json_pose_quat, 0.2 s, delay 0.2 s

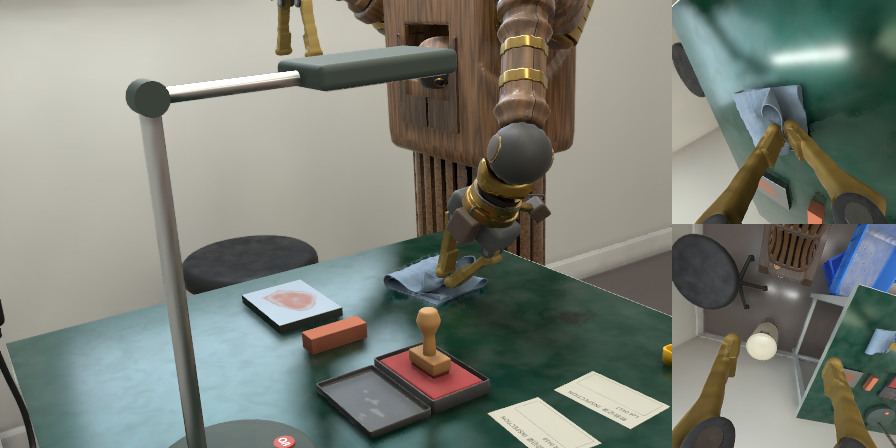R 430 34 1061, 0 0 -100, 0 100 0, 100. L 441 467 789, 9 -52 -85, -15 83 -53, 1. Camera 1015 1223 1169, -45 -84 -31, -87 49 -7
{"right": {"position": [0.430, 0.034, 1.061], "rotation": [0.000, 0.000, 1.000, -0.001], "gripper": 0.100}, "left": {"position": [0.441, 0.467, 0.789], "rotation": [0.022, -0.083, 0.957, -0.276], "gripper": 0.001}}

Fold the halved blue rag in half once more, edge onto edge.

{"left": {"position": [0.440, 0.475, 0.781], "rotation": [0.026, -0.083, 0.948, -0.308], "gripper": 0.000}}
